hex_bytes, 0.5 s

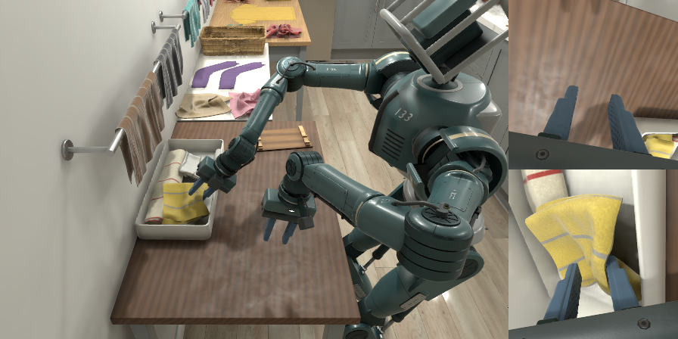R -181 750 866, -66 75 0, 75 66 0, 28. L 41 666 616, -26 97 -1, -97 -26 0, 34. Base. Camera 819, -1 61 80, 100 2 0

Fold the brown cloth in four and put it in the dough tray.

80A79B5A5800800800B4F800800800800800800B0A800800800
